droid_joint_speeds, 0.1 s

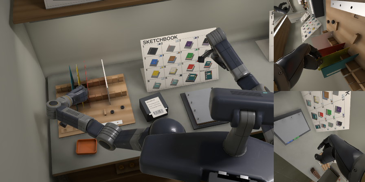R joints -23 90 -44 25 22 -99 -15, 622 19 289, -10 -65 -75, 73 47 -50, 9, tips 15 30 124, 15 64 126, 6 44 74, -10 40 66, -21 39 60. L joints 73 62 3 24 65 -88 -167, 447 718 148, 80 38 -47, -42 91 2, 0, tips 16 -44 122, 22 -54 124, 3 -54 125, -10 -40 66, -22 -39 59. Torso joints 601. Base. Camera -494 141 1422, 61 18 -77, 23 -97 -4

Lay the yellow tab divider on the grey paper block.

[0.00, 0.00, 0.00, 0.00, 0.00, 0.00, 0.00, 0.91, 0.000, 0.000, 0.000, 0.000, 0.000, 0.000, 0.000, 0.000, 0.000, 0.000, 0.000, 0.000, 0.000, 0.000, 0.000, -0.01, 0.06, 0.02, 0.47, -0.02, -0.23, 0.47, 1.00, 0.000, 0.000, 0.000, 0.000, 0.000, 0.000, 0.000, 0.000, 0.000, 0.000, 0.000, 0.000, 0.000, 0.000, 0.000, 0.000, 0.000, 0.000, 0.00]
